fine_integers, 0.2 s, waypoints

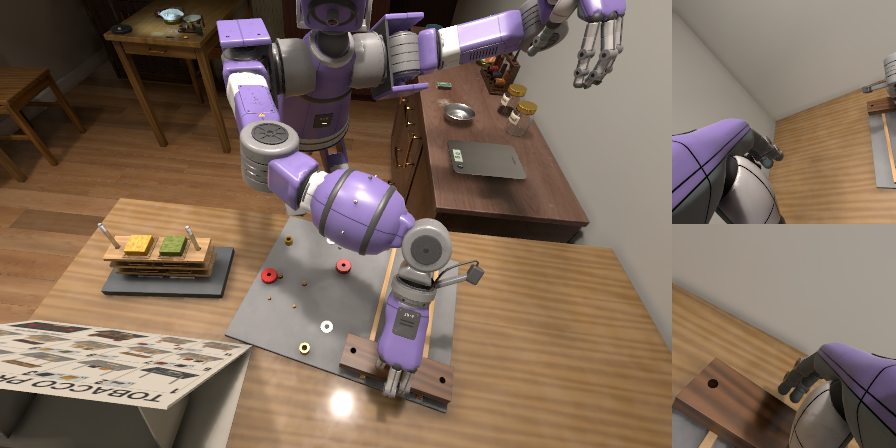R 710 -54 876, 0 0 -100, 82 -57 0, 69, tips 15 5 125, 24 88 125, 7 88 125, -10 40 66. L 419 300 1215, 0 0 -100, -100 0 0, 96, tips 15 12 123, 21 -106 124, 4 -106 125, -13 -107 122. Base. Camera 837 -228 1438, -61 22 -76, 29 96 4
70981,-5377,87627,-27830,-14528,-34,6855,1515,479,12452,2398,8843,12542,655,8824,12540,-986,4005,6604,41873,30017,121490,-22229,22193,2,9600,1506,1200,12308,2107,-10566,12423,399,-10620,12530,-1252,-10688,12155,0,0,0

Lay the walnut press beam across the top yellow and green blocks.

71112,-5480,86452,-27835,-14530,-47,6159,1513,871,12451,2398,8359,12542,656,8337,12539,-985,4005,6613,41895,30010,121486,-22228,22194,4,9600,1506,1200,12308,2107,-10566,12423,399,-10620,12530,-1252,-10688,12155,-16,-5,0
